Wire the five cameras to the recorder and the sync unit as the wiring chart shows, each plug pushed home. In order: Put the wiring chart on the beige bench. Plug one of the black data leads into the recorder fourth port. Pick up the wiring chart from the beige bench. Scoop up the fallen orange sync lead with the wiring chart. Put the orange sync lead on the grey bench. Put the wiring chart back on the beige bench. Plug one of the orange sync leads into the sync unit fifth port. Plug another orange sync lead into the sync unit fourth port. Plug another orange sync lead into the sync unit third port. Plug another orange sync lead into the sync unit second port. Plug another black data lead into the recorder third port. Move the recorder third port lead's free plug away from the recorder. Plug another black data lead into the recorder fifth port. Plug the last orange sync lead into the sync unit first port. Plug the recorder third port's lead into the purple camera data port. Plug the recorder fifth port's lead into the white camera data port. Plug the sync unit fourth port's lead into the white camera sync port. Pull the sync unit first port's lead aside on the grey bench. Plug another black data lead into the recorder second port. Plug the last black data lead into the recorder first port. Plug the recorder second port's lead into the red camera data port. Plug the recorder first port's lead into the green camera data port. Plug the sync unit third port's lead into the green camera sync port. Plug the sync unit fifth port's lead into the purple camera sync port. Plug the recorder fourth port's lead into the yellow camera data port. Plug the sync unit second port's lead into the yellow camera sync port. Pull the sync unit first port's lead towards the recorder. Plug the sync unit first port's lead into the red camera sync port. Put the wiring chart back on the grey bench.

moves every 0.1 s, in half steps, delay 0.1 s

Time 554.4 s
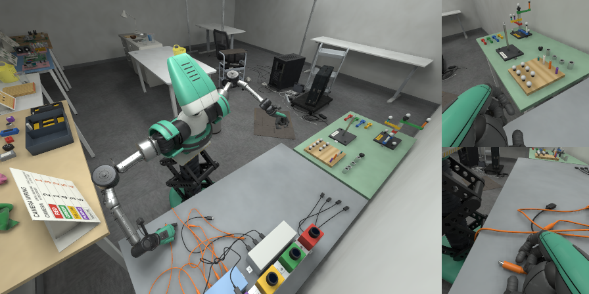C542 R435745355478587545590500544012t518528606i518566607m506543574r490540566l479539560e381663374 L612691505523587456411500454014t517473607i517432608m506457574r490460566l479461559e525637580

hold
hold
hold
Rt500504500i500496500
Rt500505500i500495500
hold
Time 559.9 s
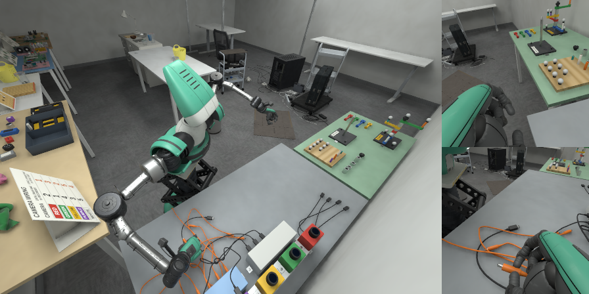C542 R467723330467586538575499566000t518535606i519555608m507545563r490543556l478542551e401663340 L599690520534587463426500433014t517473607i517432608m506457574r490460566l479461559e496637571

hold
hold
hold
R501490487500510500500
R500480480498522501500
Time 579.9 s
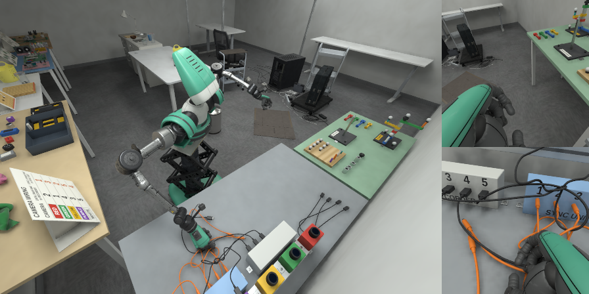C542 R495743341544587523546500411003t517534606i518560608m507543574r490540566l479539560e405651386 L600691569534587463426500432014t517473607i517432608m506457574r490460566l479461559e496637619

Rt500501500i500495500
Rt500501500
Rt500502500i501495500
Rt500503500i501495500
Rt500503500i501495499
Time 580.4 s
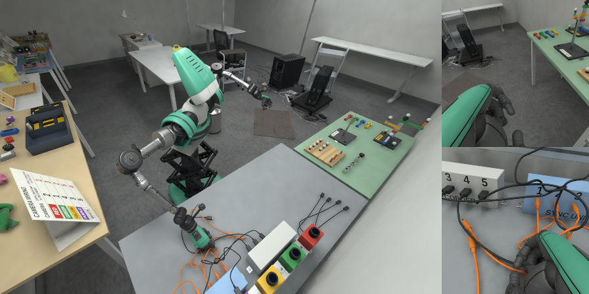C542 R495743341544587523546500411000t517536606i519554608m507543574r490540566l479539560e405651386 L600691569534587463426500432014t517473607i517432608m506457574r490460566l479461559e496637619

Rt500504500i500495499
Rt500505499
Rt500505499i500499499
Rt501503497i501496497l500500499
Rt501506496i502493495m500500498r500500497l500500498
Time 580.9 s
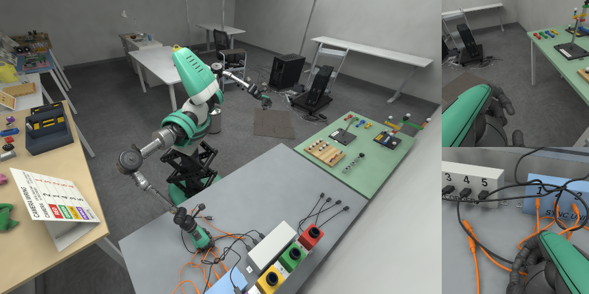C542 R495743341544587523546500411000t517538608i519552609m507543574r490540566l479539560e405651386 L600691569534587463426500432014t517473607i517432608m506457574r490460566l479461559e496637619

Rt501508495i502491494m500500497l501500497
Rm500500497r500500497
Rm500500497r500500497l501501497
Rm500500497
Rm500500497r500500497l500500498
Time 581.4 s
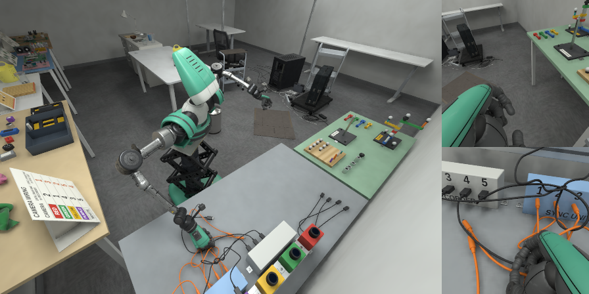C542 R495743341544587523546500411000t518538607i519551608m507543571r490540563l479539557e405651386 L600691569534587463426500432014t517473607i517432608m506457574r490460566l479461559e496637619

Rm500500497r500500497l500500498
Rm500500497l500500498
R498498501m500500497r500501497l500501498
R493494499m500500497l500501498
R487488495r500501498
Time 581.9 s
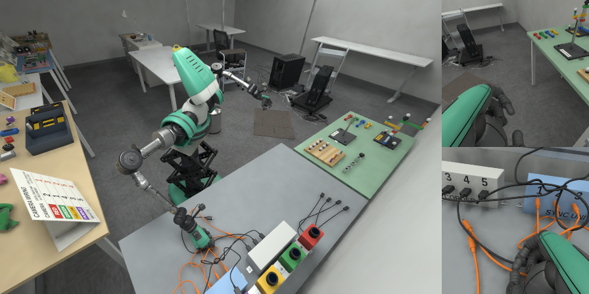C542 R495743342544587523546500411000t517538607i519551608m507543566r490540559l478540553e405651386 L600691569534587463426500432014t517473607i517432608m506457574r490460566l479461559e496637619

R482484494m500501498r500501498l500501498
R482482494
R482482494r500501499l500501499
R485484495m500501499r500502499
R490490498
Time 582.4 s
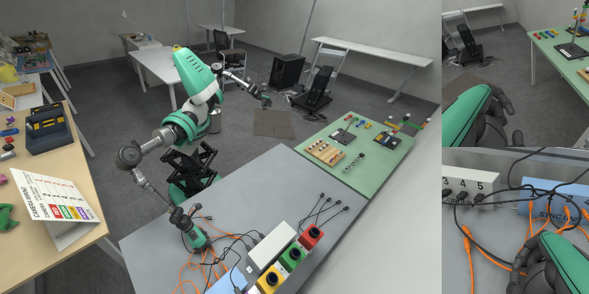C542 R491740340545587523546500411000t517538607i519551608m507544563r490542556l478541551e405644386 L600691569534587463426500432014t517473607i517432608m506457574r490460566l479461559e496637619

R497496499
hold
hold
hold
hold
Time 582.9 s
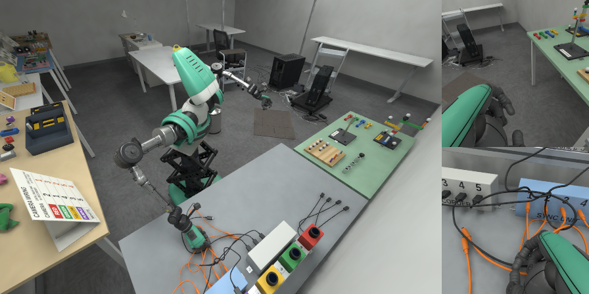C542 R490739340545587523546500411000t517538607i519551608m507545562r490543556l478542551e406641386 L600691569534587463426500432014t517473607i517432608m506457574r490460566l479461559e496637619

hold
hold
hold
hold
R487496495
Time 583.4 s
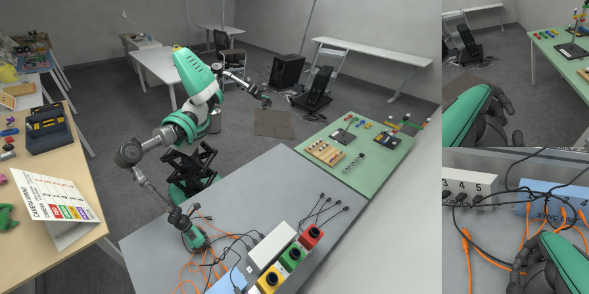C542 R490739340545587523546500411000t517538607i519551608m507545562r490543556l478542551e406641386 L600691569534587463426500432014t517473607i517432608m506457574r490460566l479461559e496637619

R473494487
R460492477e533454495
R455492475e533456497
R453490476e526464500
R453490476e516476502
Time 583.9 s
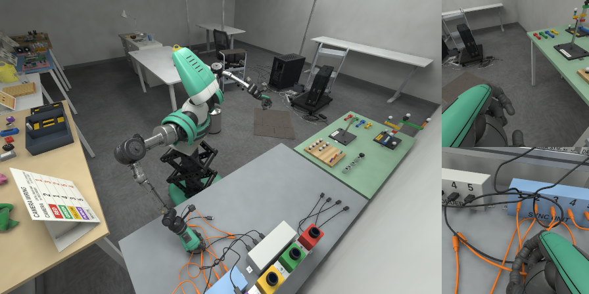C542 R484737336544587523546500411000t517538607i519551608m507545562r490543556l478542551e411634386 L600690569534587463426500432014t517473607i517432608m506457574r490460566l479461559e496637619

R451490477e512482502
R450496478e511488500
R450498478503500501500e508494499
R451498475e506496498
R451498477e504498498
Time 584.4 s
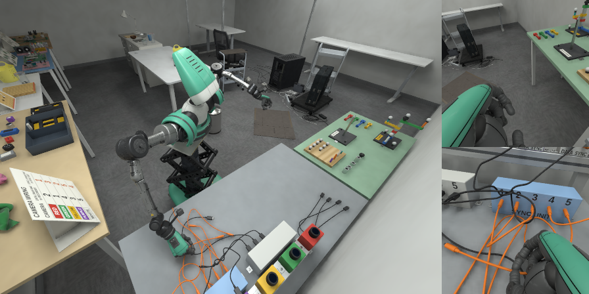C542 R472736331544587523546500411000t517538607i519551608m507545562r490543556l478542551e415630386 L600691569534587463426500432014t517473607i517432608m506457574r490460566l479461559e496637619

R457498481e504500498
R473500487e502502499
Re502500499
hold
hold
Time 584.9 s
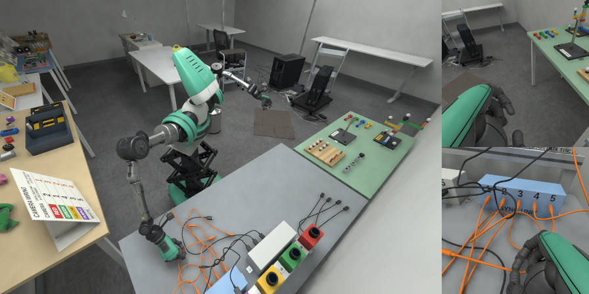C542 R463736327544586524546501411000t517538607i519551608m507545562r490543556l478542551e415630386 L600690569534587463426500432014t517473607i517432608m506457574r490460566l479461559e496637619

hold
R482500494
R466500486497500499500
R448500478
R442500474
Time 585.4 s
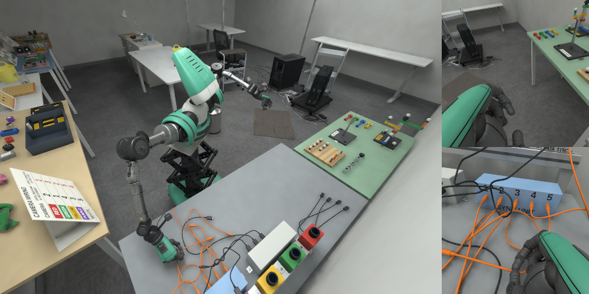C542 R460736325544587523546500411000t517538607i519551608m507545562r490543556l478542551e415630385 L600691569534587463426500433014t517473607i517432608m506457574r490460566l479461559e496637619

R435500475500502500500
R437502474
R435504475
R434510476500502500500
R434512476498504501500
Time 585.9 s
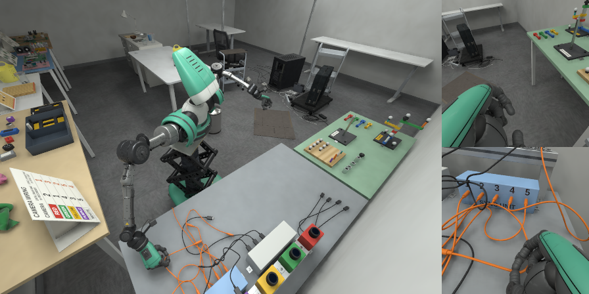C542 R445736319545586522545500411000t517538607i519551608m507545562r490543556l478542551e415634384 L600691569534587463426500433014t517473607i517432608m506457574r490460566l479461559e496637619

R434512477498504501500
R436512477500504500500
R437516478500504500500
R445520482500504500500
R454520484500504500500
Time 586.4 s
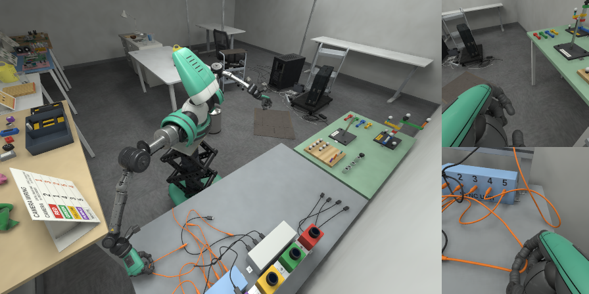C542 R429739313546587521543499410000t517538607i519551608m507545562r490543556l478542551e414644382 L600691569534587463426500433014t517473607i517432608m506457574r490460566l479461559e496637619

R465518489
R473514492
R485508495
hold
hold
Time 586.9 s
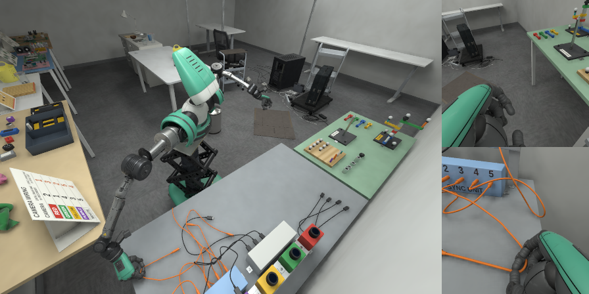C542 R420743310546586520541500409000t517538607i519551608m507545562r490543556l478542551e414653380 L600691569534587463426500433014t517473607i517432608m506457574r490460566l479461559e496637619

hold
R499500503t501506497i501494496m500500501r500500501l500500501
Rt499495502i499507500m500499505r500498503l501498502
R498500505t498482503i497522502m499498508r500496506l500499504
R498498505t498477503i497523502m499499510r500498508l501498505
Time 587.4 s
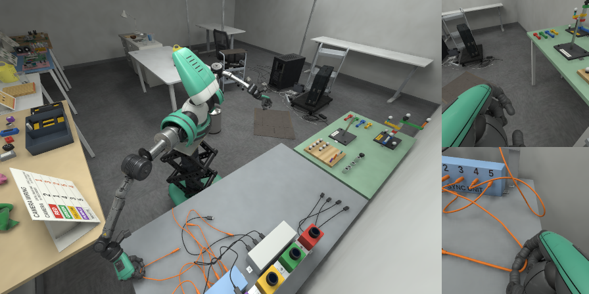C542 R420744311546586520541499409000t517538607i519552608m507545564r490543557l478541552e414652380 L600691569534587463426500432014t517473607i517432608m506457574r490460566l479461559e496637619

R496498506i497522502r500499507
R495498509t499489500m500500504l500500502
R495500513l500500502
R495500513r500500501
R496500510
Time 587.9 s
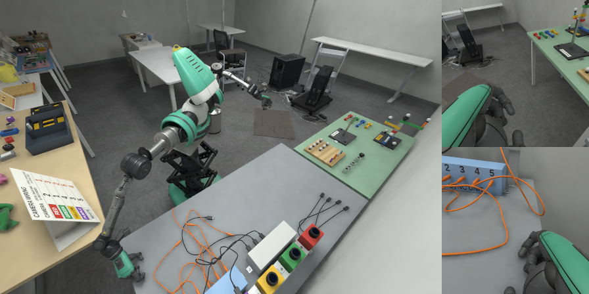C542 R419743312546587520541499409033t515514610i515580611m506543574r490540565l478540557e414651381 L600691569534587463426500432014t517473607i517432608m506457574r490460566l479461559e496637619

R497496508l500500502
R498486505
R499472503
R501456502
R500444500l501500500
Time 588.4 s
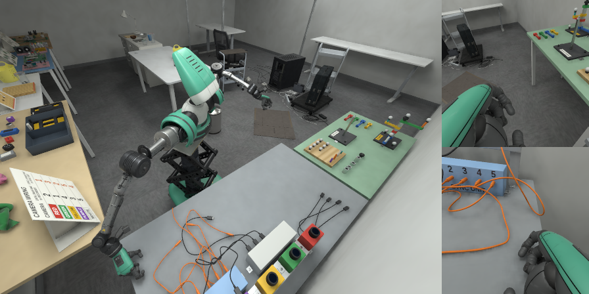C542 R418741314546587520541499409033t515513610i515580611m506543574r490540566l478539559e414647381 L600691569534587463426500432014t517473607i517432608m506457574r490460566l479461559e496637619

R500434500
R500428500
R500432500500500500500
R500444500
R500466500
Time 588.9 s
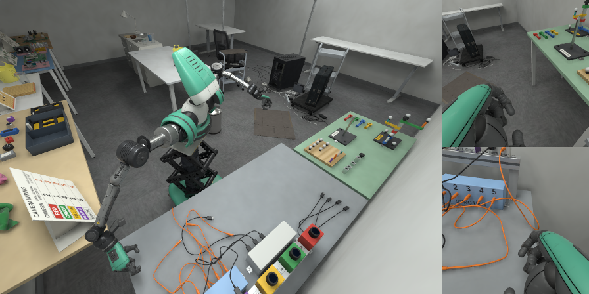C542 R419725314546587520541499409033t515513610i515580611m506543574r490540566l479540559e414635384 L600691569534587463426500432014t517473607i517432608m506457574r490460566l479461559e496637619

hold
hold
R500500500
hold
hold
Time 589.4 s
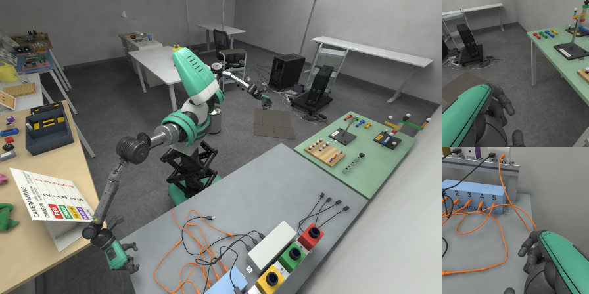C542 R419721314546587520541499409033t515513610i515580611m506543574r490540566l479540559e415632385 L600691569534587463426500433014t517473607i517432608m506457574r490460566l479461559e496637619

hold
hold
hold
hold
hold
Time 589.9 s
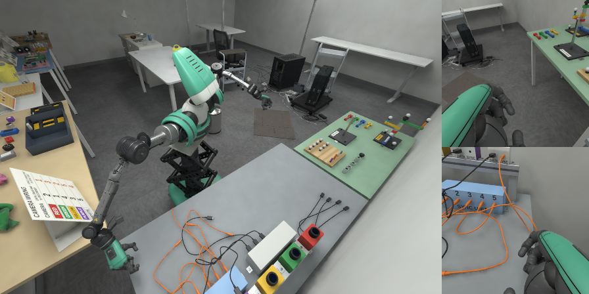C542 R419721314546587520541499409033t515513610i515580611m506543574r490540566l479540559e415632385 L600691569534587463426500432014t517473607i517432608m506457574r490460566l479461559e496637619

hold
R500480500
R500460500
R500446500
R498446501
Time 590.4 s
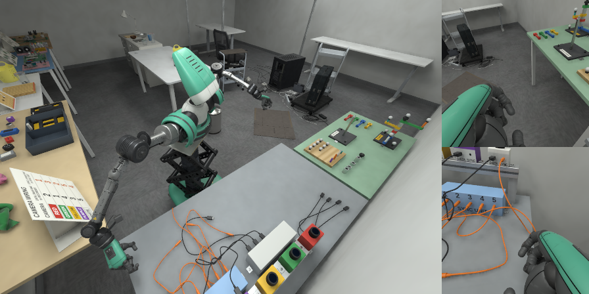C542 R419717314546587520541499409033t515513610i515580611m506543574r490540566l479540559e415629386 L600690569534587463426500432014t517473607i517432608m506457574r490460566l479461559e496637619

R498452501
R500462500
R500478500
R500490500
hold
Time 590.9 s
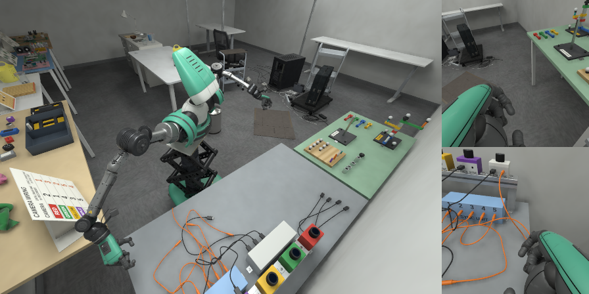C542 R419707314546587520541499409033t515513610i515580611m506543574r490540566l479540559e417623388 L600691569534587463426500432014t517473607i517432608m506457574r490460566l479461559e496637619

hold
hold
B502502500
B508506500
B517513499
B527520499
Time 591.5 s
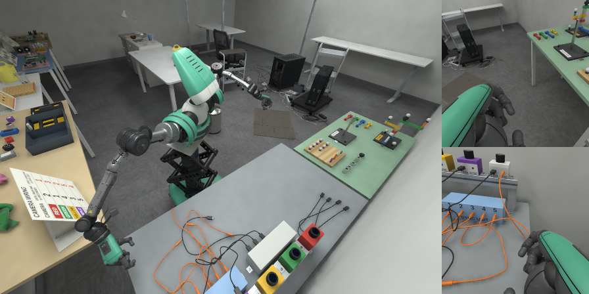C542 R419707315546586520541499409033t515513610i515580611m506543574r490540566l479540559e418623389 L600690569534587463426501432014t517473607i517432608m506457574r490460566l479461559e497637619

B535526499
B540530500
B543532499
B545534499
B544533498
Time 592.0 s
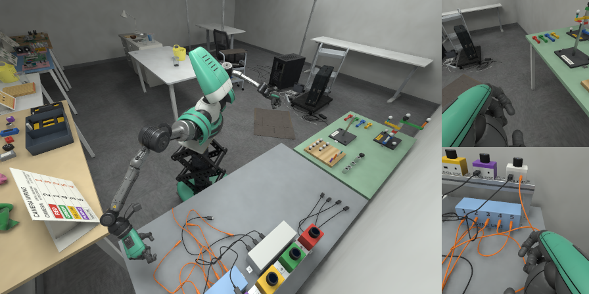C542 R440707320546587520541499409033t515513610i515580611m506543574r490540566l479540559e438623394 L622691574534587463426500433014t517473607i517432608m506457574r490460566l479461559e518637625

B541531499
B536526499
B529521500
B519514499
B510508500
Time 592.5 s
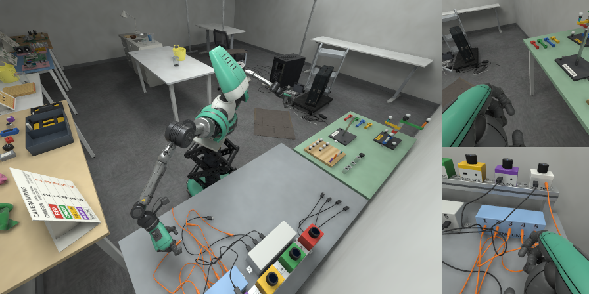C542 R463706326546587519540499409033t515513610i515580611m506543574r490540566l479540559e461623400 L646691580533587463426500433014t517473607i517432608m506457574r490460566l479461559e542637630

R493502499
hold
hold
hold
hold
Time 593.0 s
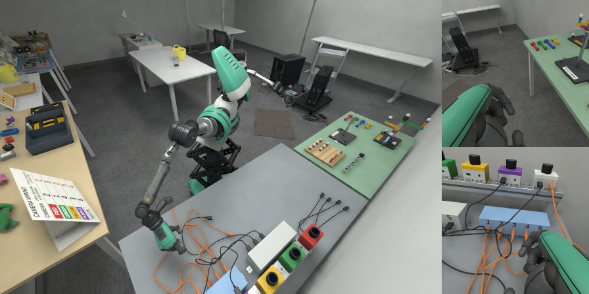C542 R465707327546587520540499409033t515513610i515580611m506543574r490540566l479540559e464623401 L648690580534587463426500433014t517473607i517432608m506457574r490460566l479461559e545637631

hold
hold
R529500512t501501498i501499497
R562500524500498500500t501507497i501493497
R592500537500496500500t502510498i501493499
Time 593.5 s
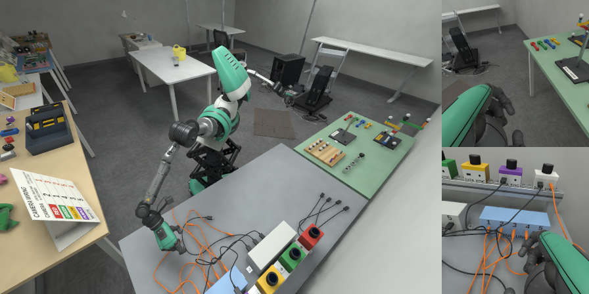C542 R467707327546587520540499408033t515513610i515580610m506543574r490540566l479540559e464622401 L648690580534587463426500433014t517473607i517432608m506457574r490460566l479461559e545637631

R602500542500494500500t500503499i500498499m500500499r500500499
R609502543500494500500t500498499i500498500m500501500r499500500
R608504541500492500500t500502499i500496499
R607506544i501495500m500500501
R607506544500494500500
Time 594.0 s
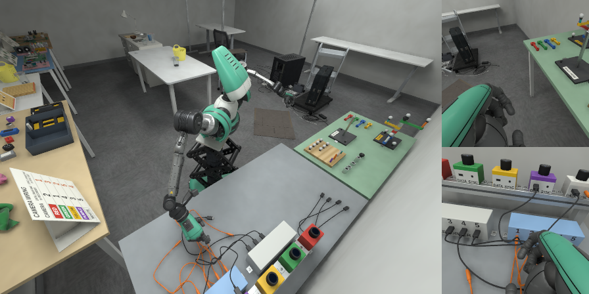C542 R492708337545587521544499410025t516519607i516573608m506544574r490540566l479539559e470611407 L648691580534587463426500433014t517473607i517432608m506457574r490460566l479461559e545637631

R609506543500494500500
R609506543500492500500t501502500
R609508543502494499500
R607508542502494499500t500501500
R607510542500494500500t500501499i500497499m500500499r500500499e508502494
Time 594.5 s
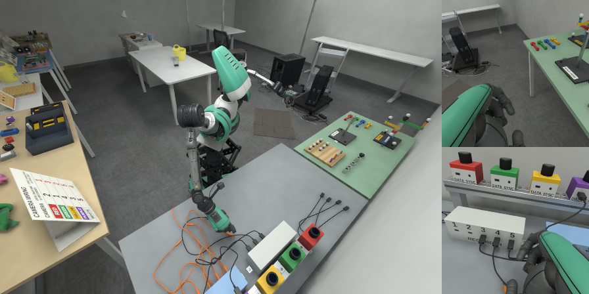C542 R519710348543587524549500413018t517524607i517570608m506544575r490540566l479539559e473607410 L648691580534587463426500433014t517473607i517432608m506457574r490460566l479461559e545637631

R608510541500494500500t500501500i499500500r501500500
R609510543500494500500t500501500
R609510543499494498500t500499500i500501500
R607512544499494498500m500500501
R607514544500494500500t500499500
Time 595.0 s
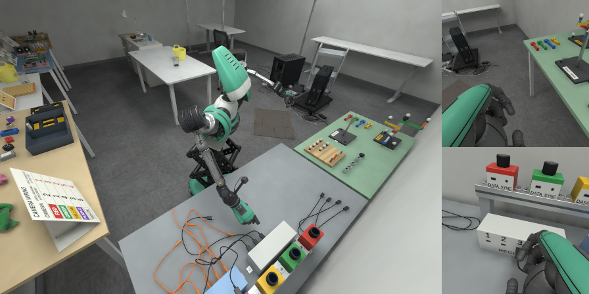C542 R547712359542587527554500416017t517525606i517569608m506544574r491540566l479539559e473610407 L648691580534587463426500433014t517473607i517432608m506457574r490460566l479461559e545637631

R607514542500494500500
R609514543500494500500
R609514543499494498500
R608514541499494498500
R601514538499496498500
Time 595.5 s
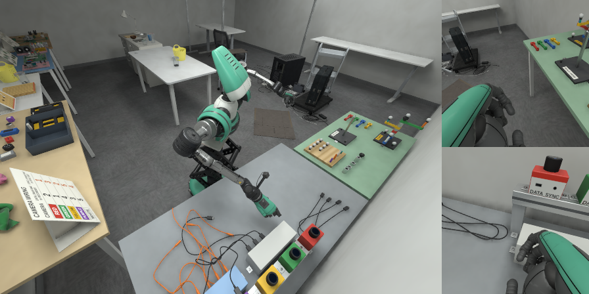C542 R573716370540587529558500419017t517524606i517569607m506544575r491540566l479539559e468633394 L648691580534587463426500433014t517473607i517432608m506457574r490460566l479461559e545637631

R588514533500496500500
R585514532499496498500e542696497
R595516536499496498500
R608518546497494499500
R611524547498494501500
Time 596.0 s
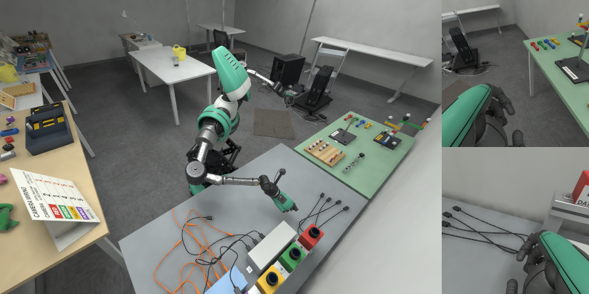C542 R597719379540586531561500421017t517524606i517569607m506544575r491540566l479539559e477677390 L648690580534587463426500433014t517473607i517432608m506457574r490460566l479461559e545637631

R611524547500494500500
R608524546500494500500
R606526544499494498500
R606528544497492499500
R605532543497492499500
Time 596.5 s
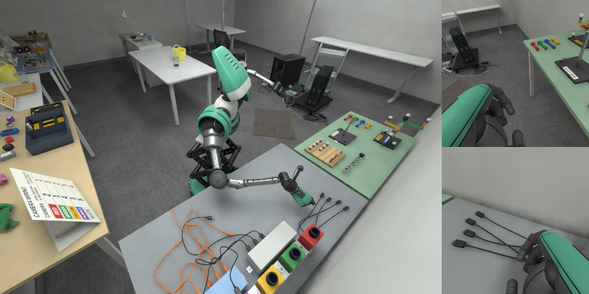C542 R624725390537586534566501425017t517524606i517569607m506544575r491540566l479539559e505696398 L648691580534587463426500433014t517473607i517432608m506457574r490460566l479461559e545637631

R607532542499492498500
R601536540499494498500
R594536537499496498500
R580534529497498499500
R564530523
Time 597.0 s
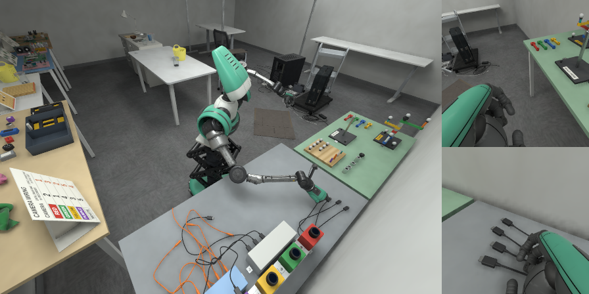C542 R650733401535586536571501430017t517524606i517569607m506544575r491540566l479539559e530697411 L648691580534587463426500433014t517473607i517432608m506457574r490460566l479461559e545637631

R543524514
R519514505
hold
hold
hold
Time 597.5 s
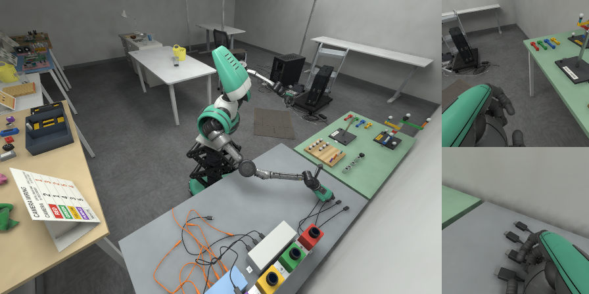C542 R659737405535587536572500430017t517524606i517569607m506544575r491540566l479539559e540694418 L648691580534587463426500433014t517473607i517432608m506457574r490460566l479461559e545637631

hold
hold
R500502500
R501506502
R504510505500498500500
R504510505
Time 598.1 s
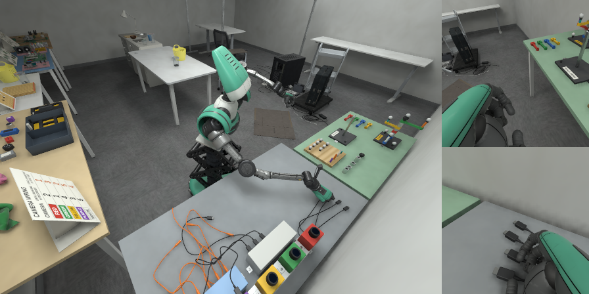C542 R659738404535587535571500430017t517524606i517569607m506544575r491540566l479539559e540695418 L648691580534587463426500433014t517473607i517432608m506457574r490460566l479461559e545637631

R504508505500498500500
R504510505500498500500
R504510505
R504510505500498500500
R502510504
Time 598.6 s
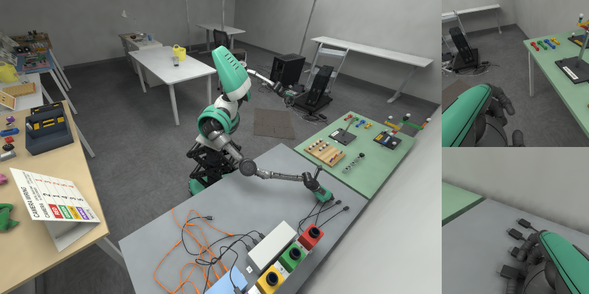C542 R660741406534587536573500431017t517524606i517569607m506544575r491540566l479539559e542694420 L648691580534587463426500433014t517473607i517432608m506457574r490460566l479461559e545637631

R501512502
R501512502
R500512500
R500512500
R500500500
